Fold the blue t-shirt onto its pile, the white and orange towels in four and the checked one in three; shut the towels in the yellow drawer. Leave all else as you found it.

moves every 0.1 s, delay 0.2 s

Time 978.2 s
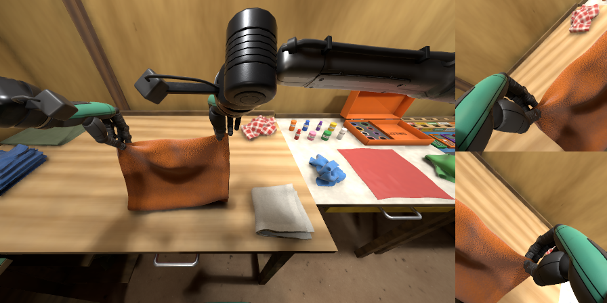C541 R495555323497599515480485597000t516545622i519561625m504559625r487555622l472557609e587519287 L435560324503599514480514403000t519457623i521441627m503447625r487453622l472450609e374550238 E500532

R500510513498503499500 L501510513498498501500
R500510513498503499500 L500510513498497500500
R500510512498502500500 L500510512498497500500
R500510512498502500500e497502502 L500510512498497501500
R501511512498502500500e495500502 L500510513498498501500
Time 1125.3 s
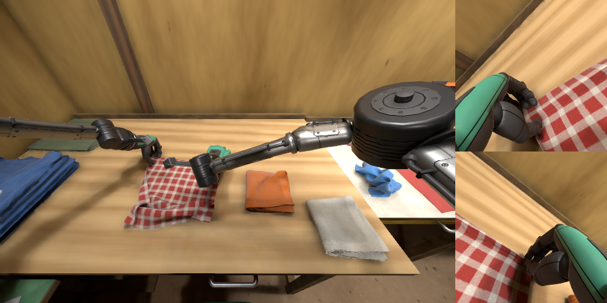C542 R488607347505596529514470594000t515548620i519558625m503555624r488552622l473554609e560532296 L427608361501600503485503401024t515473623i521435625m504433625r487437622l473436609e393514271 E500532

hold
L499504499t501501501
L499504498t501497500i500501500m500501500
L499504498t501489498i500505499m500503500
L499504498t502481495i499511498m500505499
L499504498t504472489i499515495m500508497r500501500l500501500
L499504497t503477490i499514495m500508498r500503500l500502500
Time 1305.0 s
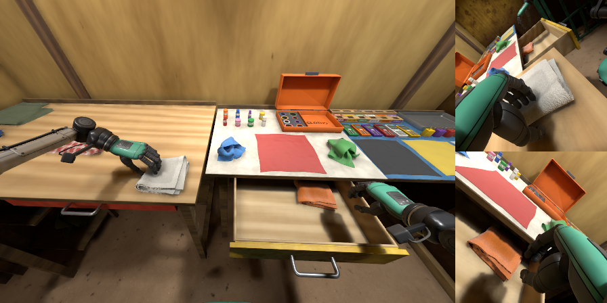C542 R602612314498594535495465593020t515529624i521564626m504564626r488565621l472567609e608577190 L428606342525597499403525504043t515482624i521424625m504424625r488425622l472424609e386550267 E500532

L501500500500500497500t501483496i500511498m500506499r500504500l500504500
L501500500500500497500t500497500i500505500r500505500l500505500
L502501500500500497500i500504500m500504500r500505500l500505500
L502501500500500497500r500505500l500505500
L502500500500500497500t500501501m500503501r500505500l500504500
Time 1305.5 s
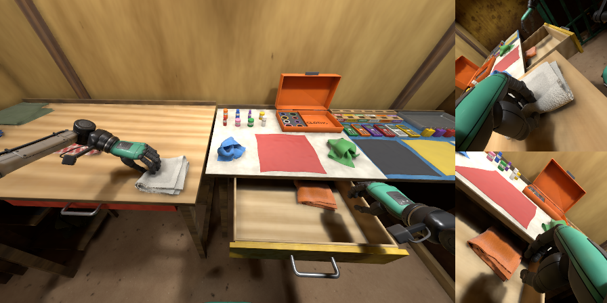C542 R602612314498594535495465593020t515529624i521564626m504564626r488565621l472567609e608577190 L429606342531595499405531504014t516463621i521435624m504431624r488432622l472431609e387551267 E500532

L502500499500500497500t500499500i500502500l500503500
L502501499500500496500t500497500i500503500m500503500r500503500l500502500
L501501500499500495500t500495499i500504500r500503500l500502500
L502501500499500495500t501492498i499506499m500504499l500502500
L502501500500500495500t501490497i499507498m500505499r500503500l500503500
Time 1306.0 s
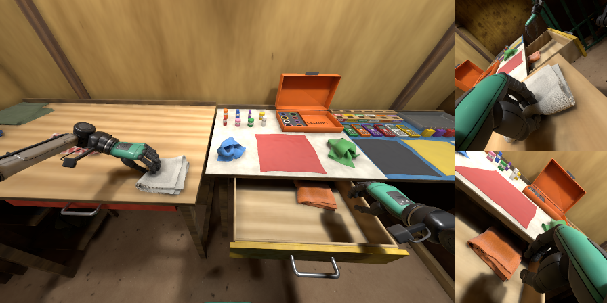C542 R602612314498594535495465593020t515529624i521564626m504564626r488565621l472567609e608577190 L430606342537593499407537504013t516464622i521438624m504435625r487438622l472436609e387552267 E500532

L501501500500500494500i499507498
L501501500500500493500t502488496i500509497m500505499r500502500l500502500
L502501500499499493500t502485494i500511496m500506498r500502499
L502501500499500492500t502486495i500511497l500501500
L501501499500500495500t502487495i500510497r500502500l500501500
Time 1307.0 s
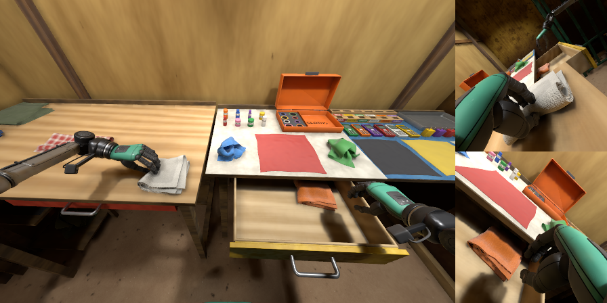C542 R602612314498594535494465593020t515529624i521564626m504564626r488565621l472567609e608577190 L432606341552585498415552503006t515460622i521440625m504439625r487443622l472441609e389556268 E500532

Lt502486495r500502500
Ll500501500
Lt502483493i499513495m500507497
Lt503479491i499516495m500508497
L501502500t503479490i499516494
Lm500509497
Lt503479491r500502499l500501500
Lt503480491
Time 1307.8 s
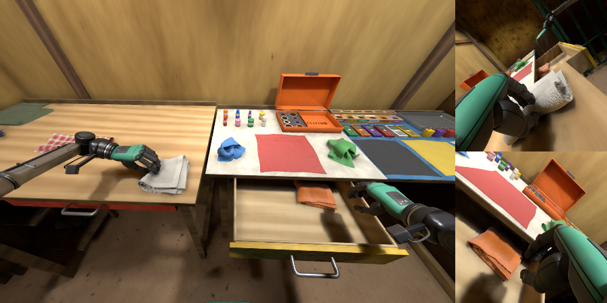C541 R602612314498594535494465593020t515529624i521564626m504564626r488565621l472567609e608577190 L432607342552585498415552503005t515459622i521440625m504439625r487444622l472443609e390558267 E500532

Lt503481492i500515495
Lt503483493i500514495m501508497r500502500l500501500
Lt502484494
Lt502485494i499513495m501507497
Lt502486495i499512496
Lt502487495
L501499499m500506498e500506499
L501496499t501488496
L502493500i499511497
L502488500
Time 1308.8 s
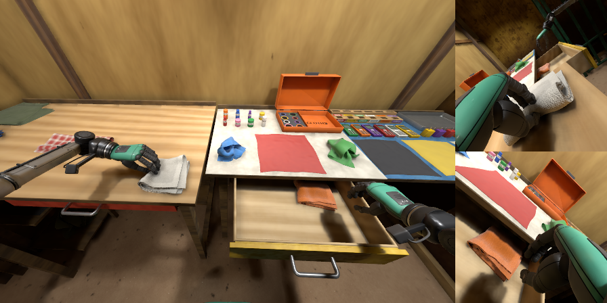C542 R602612314498594535495465593020t515529624i521564626m504564626r488565621l472567609e608577190 L432606341552585498415552503005t515460622i521440626m504440626r487445622l472445609e390559267 E500532

L503484500r500502499l500501500
L503483500t501489497
L503483500t501490497i499510497
L503483500t501492497i499509497m501505498
L504482499t501493497r501501500l500501500
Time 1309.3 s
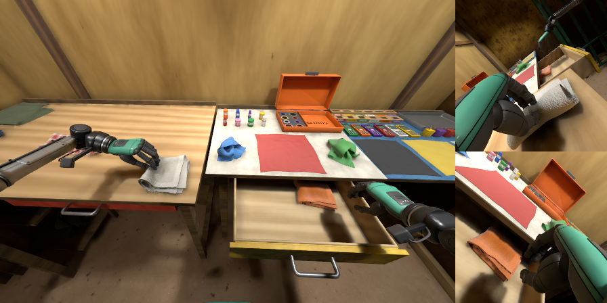C542 R602612314498594535494465593020t515529624i521564626m504564626r488565621l472567609e608577190 L433599341552586498414552503005t515461623i521441626m503440626r487447622l472445609e388557266 E500532

L505483499t501494498i500508497
L505483499t501494499i500507498m500504499
L506484499500500501500t501493498i500507498r500501500
L506484499
L506483499
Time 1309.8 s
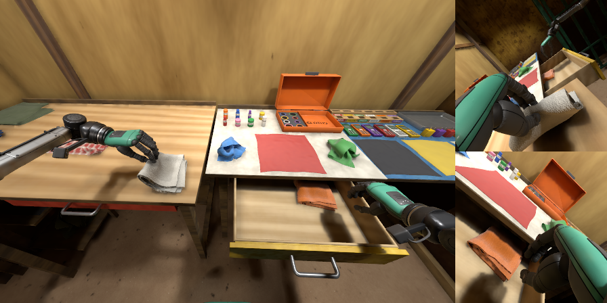C542 R602612314498594535494465593020t515529624i521564626m504564626r488565621l472567609e608577190 L436590341552586498414552503006t515462624i521441626m504441626r488447622l472446609e386555264 E500532

L506483499t500495499i499506498
L506484499500500501500
L507485498t500496499i499505498
L508485498t500496499m500502499r500501500
L508485498500500501500t500497499i500504499
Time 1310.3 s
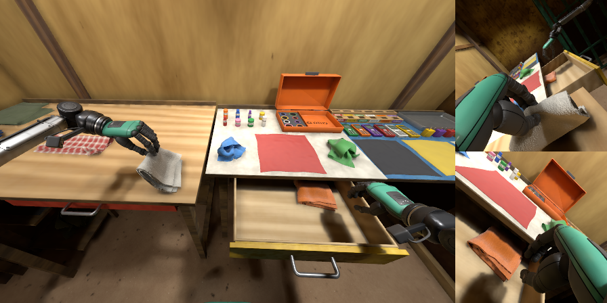C542 R602612314498594535494465593020t515529624i521564626m504564626r488565621l472567609e608577190 L439581340550587498413550503007t515463624i521441626m504442626r488448622l472446609e385552264 E500532

L508485497t500497499
L509485497t500498499
L510486496500500501500
L510486496t500497500i500503499
L510486497i500503499
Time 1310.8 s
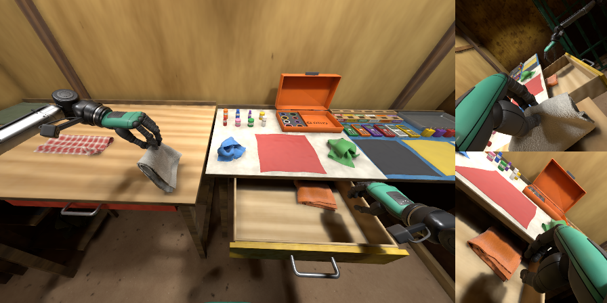C542 R602612314498594535494465593020t515529624i521564626m504564626r488565621l472567609e608577190 L444574339549587498413549503008t515465624i521442626m503442626r488449622l472446609e385550263 E500532

L510486497t500495499i500504499
L511487496500500501500l500501500
L511488496t500496499
L511489496500500501500e499493501
L512490496t500497499i500503499
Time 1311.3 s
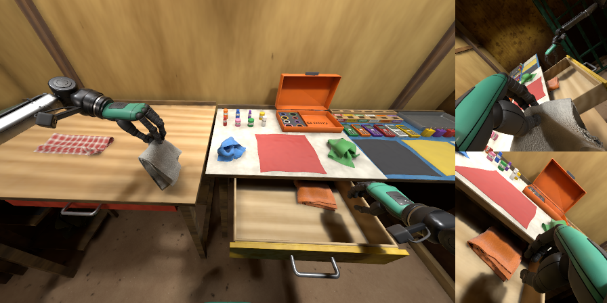C542 R602612314498594535494465593020t515529624i521564626m504564626r488565621l472567609e608577190 L449567337547588498412547503008t515465625i521442626m503442625r488449622l472447609e384548263 E500532

L512492496
L514494495
L514495495
L515497495
L516498494
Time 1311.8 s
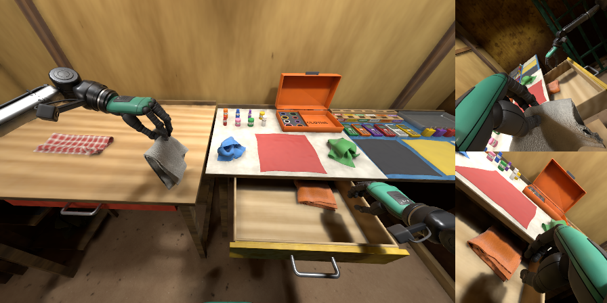C542 R602612314498594535494465593020t515529624i521564626m504564626r488565621l472567609e608577190 L456562335546589498411546503008t515465625i522443626m503442625r488449622l472447609e384546263 E500532

L516499494
L516499494
L516499495
L516499495t500497500
L516499494
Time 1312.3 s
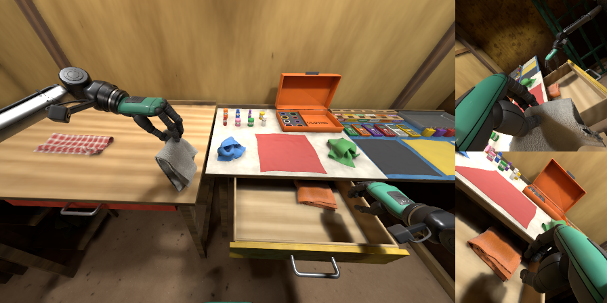C542 R602612314498594535494465593020t515529624i521564626m504564626r488565621l472567609e608577190 L465562332546589498412547503008t515466625i522443626m503442625r488449622l472447609e384547264 E500532

L516500494
L516500494r500501500
L516500494l500501500e502497503
L516499495
L516499495
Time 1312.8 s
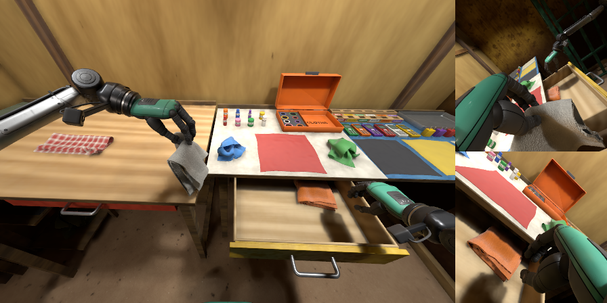C542 R602612314498594535494465593020t515529624i521564626m504564626r488565621l472567609e608577190 L473562329546589498412546503008t515466625i522443626m503442625r488449622l472447609e385547265 E500532

L515500494
L512499495
L509499497
L506500498
hold
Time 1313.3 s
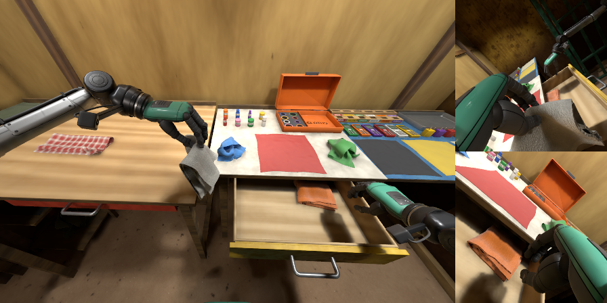C542 R602612314498594535495465593020t515529624i521564626m504564626r488565621l472567609e608577190 L481562326546589498411546503008t515466625i522443626m503443625r488450622l472448609e387547267 E500532

hold
hold
hold
hold
hold
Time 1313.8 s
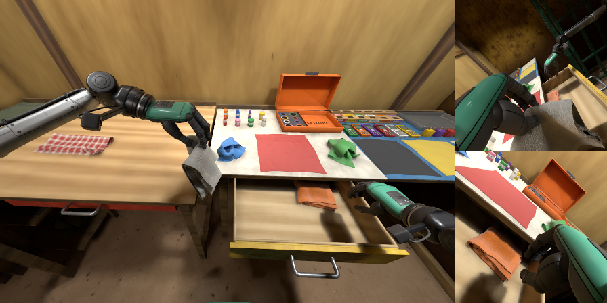C542 R602612314498594535494465593020t515529624i521564626m504564626r488565621l472567609e608577190 L482562326547588498412547503008t515466625i522443626m503443625r488450622l472448609e387547268 E500532

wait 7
Lt501494498i499504499m501502499
Lt502484494i499509497m501505498
Lt503473489i498515494m501508497
Lt505464482i498520491m500511495
hold
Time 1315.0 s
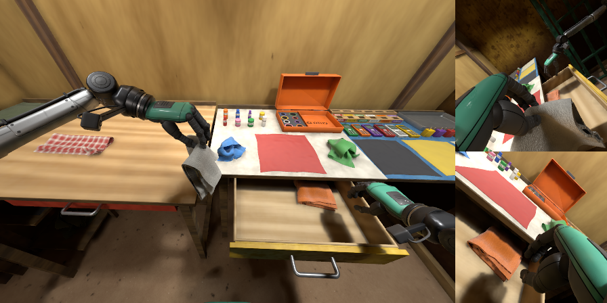C542 R602612314498594535494465593020t515529624i521564626m504564626r488565621l472567609e608577190 L482562326547588498412547503007t515465625i521443626m504443625r488450622l472448609e387547268 E500532

hold
Lt506466483
L500499500500500501500i503520492m502509496
Lr500501500
Lm502510496
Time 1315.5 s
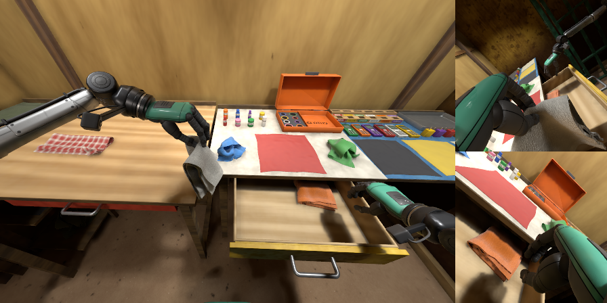C542 R602612314498594535494465593020t515529624i521564626m504564626r488565621l472567609e608577190 L482562326547588498412547503003t513462624i516444625m503444625r488450622l472448609e387547268 E500532

Lt505466483i500521491
hold
Ll500501500
hold
hold
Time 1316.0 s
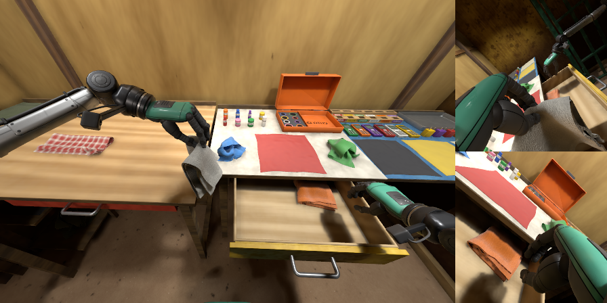C542 R602612314498594535494465593020t515529624i521564626m504564626r488565621l472567609e608577190 L482562326546589498411546503003t514462624i519444626m504444625r488450622l472448609e387547268 E500532

hold
hold
hold
hold
hold
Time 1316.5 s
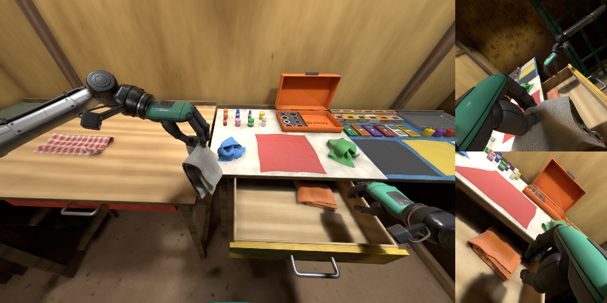C542 R602612314498594535494465593020t515529624i521564626m504564626r488565621l472567609e608577190 L482562326546589498411546503003t514462624i519444626m504444625r488450622l472449609e387547268 E500532

hold
hold
hold
hold
hold
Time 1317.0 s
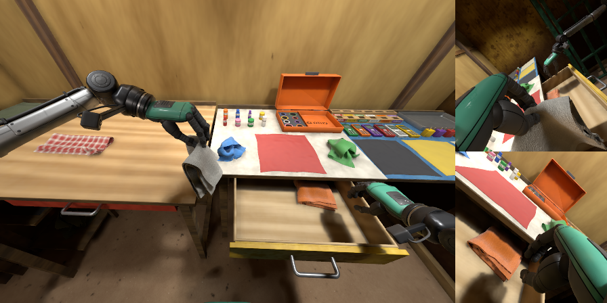C542 R602612314498594535494465593020t515529624i521564626m504564626r488565621l472567609e608577190 L482562326546589498411546503003t514462624i519444626m504444625r488450622l472449609e387547268 E500532

hold
L503500499
L505501499
L509502498
L512502497500500499500
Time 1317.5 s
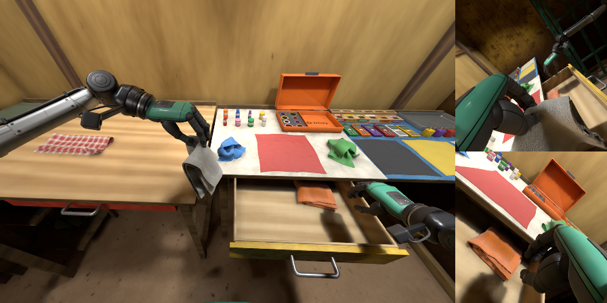C542 R602612314498594535494465593020t515529624i521564626m504564626r488565621l472567609e608577190 L482562326546589498411546503003t514462624i519444626m504444625r488450622l472449609e387547268 E500532

L515503497
L516503497
L517503497
L517503497e506500507
L517503497500500499500e506499507
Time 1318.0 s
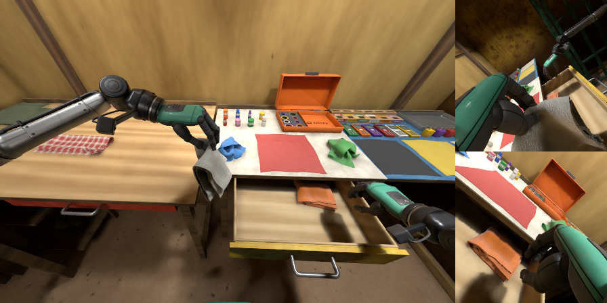C542 R602612314498594535494465593020t515529624i521564626m504564626r488565621l472567609e608577190 L489563325547588498412547503003t514462624i519444626m504444625r488450622l472449609e389548270 E500532

L517503497
L517503497
L517503497
L517502497500500499500t505465482
L517503496
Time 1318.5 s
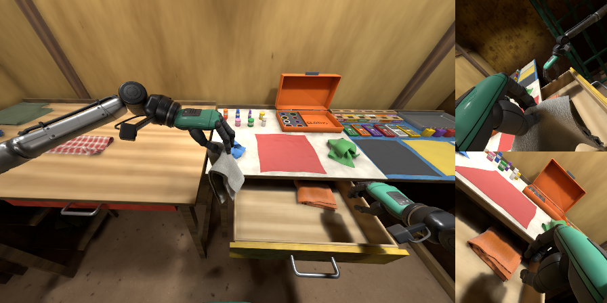C542 R602612314498594535494465593020t515529624i521564626m504564626r488565621l472567609e608577190 L498565323547588498412547503003t514462624i519444626m504444625r488450622l472449609e393549274 E500532

L517503496
L517503497
L516503497501500499500
L516503497e507499506
L517503497e508498507
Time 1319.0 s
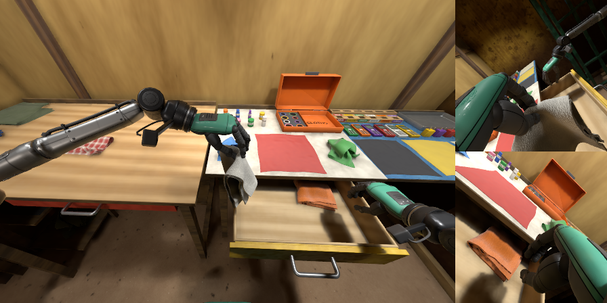C542 R602612314498594535494465593020t515529624i521564626m504564626r488565621l472567609e608577190 L508567322548588498412548503003t514462624i519443626m504444625r488450622l472449609e397550278 E500532

L517503497e509499507
L517504497500500499500e509502507
L516504497
L516505497
L516505497500500499500
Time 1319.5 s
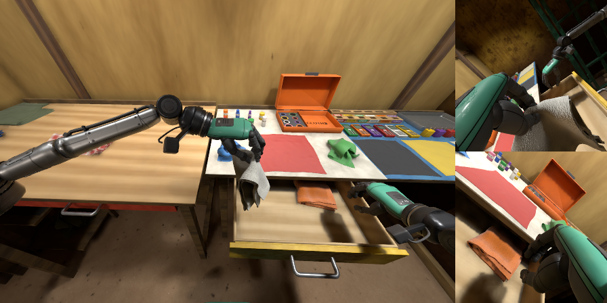C542 R602612314498594535495465593020t515529624i521564626m504564626r488565621l472567609e608577190 L517569320549587498413549504003t514462624i519443626m504444625r488450622l472449609e402550281 E500532

L516506497
L516506497500499498500
L516506497
L515506497500500499500
L516506497500500499500
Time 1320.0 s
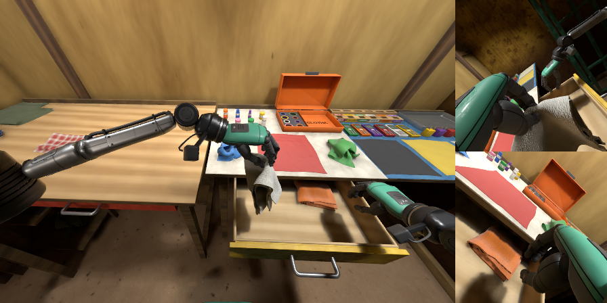C542 R602612314498594535494465593020t515529624i521564626m504564626r488565621l472567609e608577190 L526572318551586498414551503003t514462624i519443626m504444625r488450622l472449609e407552284 E500532

L516507497500500499500e510501505
L516506497500500499500e511501505
L515506498500500499500e511502505
L516507497500500498500e511504505
L516506497
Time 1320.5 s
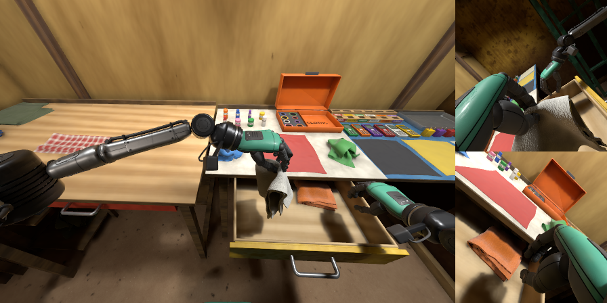C542 R602612314498594535495465593020t515529624i521564626m504564626r488565621l472567609e608577190 L534576317553585498415553503003t514462624i519443626m504444625r488450622l472449609e413554287 E500532

L516506497
L516506497500500499500r500501500
L515507497
L515507498500500498500
L515507498
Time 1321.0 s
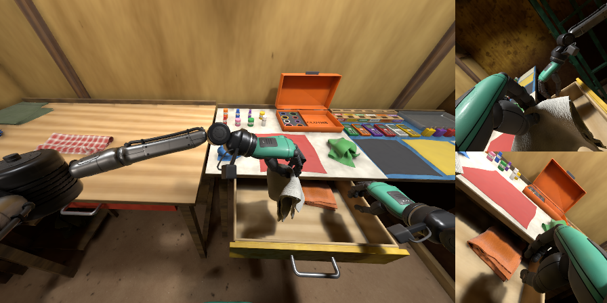C542 R602612314498594535495465593020t515529624i521564626m504564626r488565621l472567609e608577190 L543579315554584498416554503003t514462624i519443626m504444625r488450622l472449609e419556290 E500532

L516507498
L516507497500500499500
L515508497500500498500
L515508498
L515507499500499498500e513503501
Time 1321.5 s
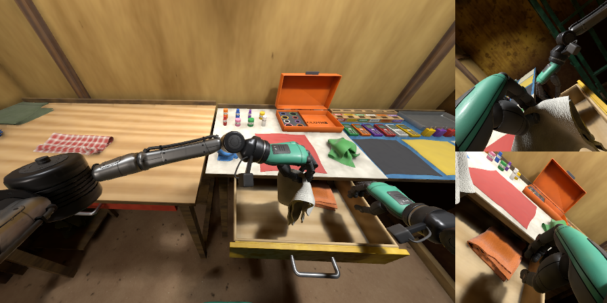C542 R602612314498594535495465593020t515529624i521564626m504564626r488565621l472567609e608577190 L552583314556583497417556503003t514462624i519443626m504444625r487451622l472449609e426559291 E500532

L515508499500499498500m500511495
L515508498
L514509498500500499500
L514509499500500498500
L514509499
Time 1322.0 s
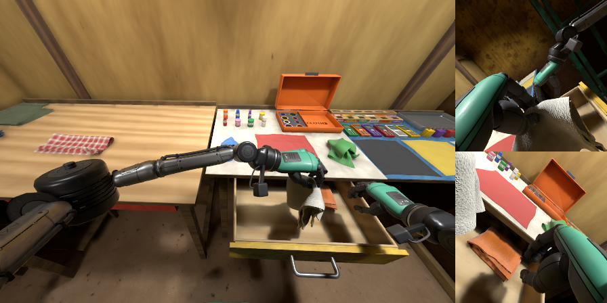C541 R602612314498594535495465593020t515529624i521564626m504564626r488565621l472567609e608577190 L560588314559581497419559503003t514462624i518443626m503444625r487451622l472449609e433563291 E500532

L513509499501500498500
L512511499
L511512498500500498500
L509512499
L508510499
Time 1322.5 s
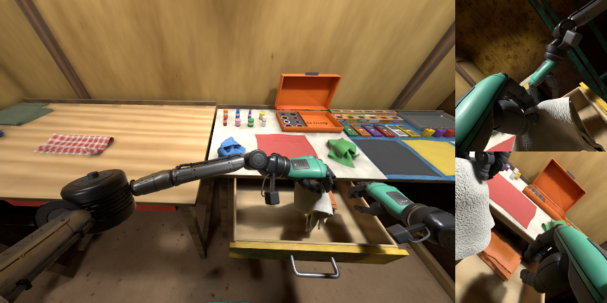C542 R602612314498594535495465593020t515529624i521564626m504564626r488565621l472567609e608577190 L568594313561579498421561503003t514461624i518443626m503444625r487451622l472449609e440569290 E500532

L506507499500500499500
L503505500
L501503500
L500500500
hold
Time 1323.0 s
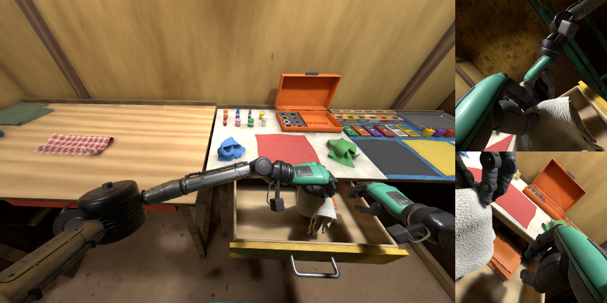C542 R602612314498594535495465593020t515529624i521564626m504564626r488565621l472567609e608577190 L571599313563578497422563503003t514461624i518443626m503444626r487451622l472449609e445574287 E500532

hold
hold
hold
hold
hold
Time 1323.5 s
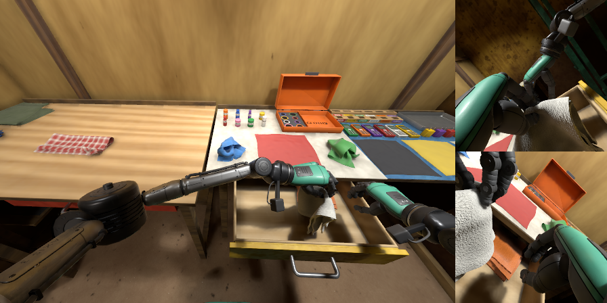C542 R602612314498594535495465593020t515529624i521564626m504564626r488565621l472567609e608577190 L571599313563578497422563503003t514461624i518443626m503444626r487451622l472449609e445574287 E500532

hold
hold
hold
hold
hold
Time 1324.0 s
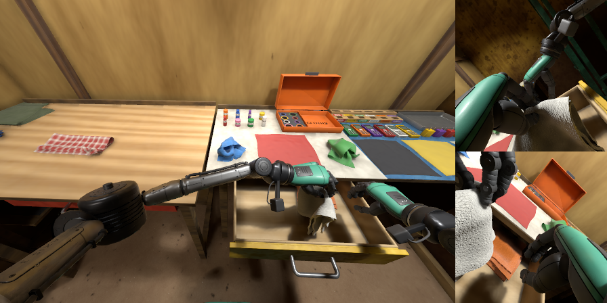C542 R602612314498594535495465593020t515529624i521564626m504564626r488565621l472567609e608577190 L571599313563578497422563503003t514461624i518443626m503444626r487451622l472449609e445574287 E500532

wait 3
L499501500
L498502500500500499500
L497504500
L495505500500500499500
L494506500
L493507500500500499500e494505497
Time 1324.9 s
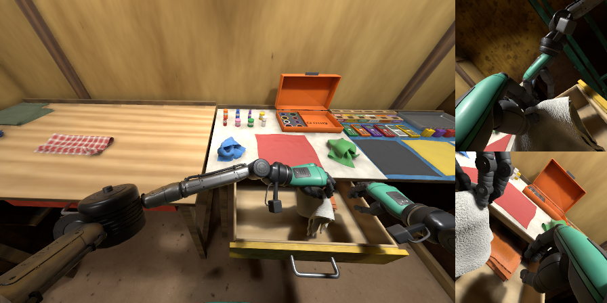C542 R602612314498594535495465593020t515529624i521564626m504564626r488565621l472567609e608577190 L571600313563577497423563503003t514461624i518443626m503444626r487451622l472449609e444575286 E500532

L493507500
L493507500
L493507500
L493507500
L492507500
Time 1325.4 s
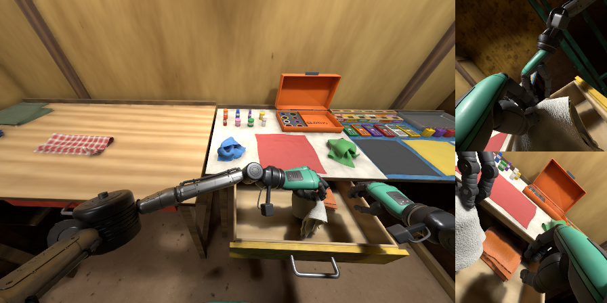C542 R602612314498594535495465593020t515529624i521564626m504564626r488565621l472567609e608577190 L567604313564577497423564503003t514461624i518443626m503444626r487451622l472449609e441578284 E500532

L492506500
L492506500
L492506500
L492507500
L493507500500500501500
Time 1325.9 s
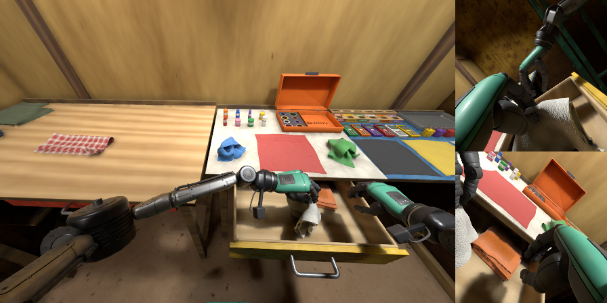C542 R602612314498594535495465593020t515529624i521564626m504564626r488565621l472567609e608577190 L563608313564577497423564503003t514461624i518443626m503444626r487451622l472449609e439581282 E500532

L492507500
L492506500500500501500
L492506500
L493506500500500501500
L492507500
